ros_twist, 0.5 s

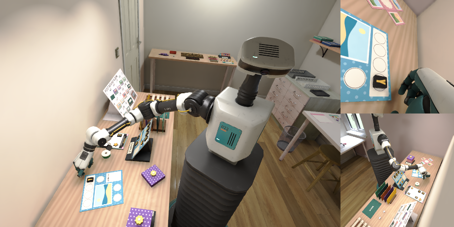R 403 -585 27, 3 -17 -99, 95 32 -3, 18, tips 17 24 106, 17 70 108, 6 44 74, -10 40 66, -22 39 60. Base. Camera 642 85 888, -68 -45 -59, -60 80 9

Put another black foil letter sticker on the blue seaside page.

twist: {linear: {x: -0.017, y: -0.031, z: 0.008}, angular: {x: 0.04, y: 0.02, z: -0.61}}
gripper: {position: 0.019}
thumb: {thumb_x: 0.000, thumb_y: 0.000, thumb_z: 0.000}
index: {index_x: 0.000, index_y: 0.000, index_z: 0.000}
middle: {middle_x: 0.000, middle_y: 0.000, middle_z: 0.000}
ring: {ring_x: 0.000, ring_y: 0.000, ring_z: 0.000}
little: {little_x: 0.000, little_y: 0.000, little_z: 0.000}
cmd_vel: {linear: {x: 0.000, y: 0.000}, angular: {z: 0.000}}
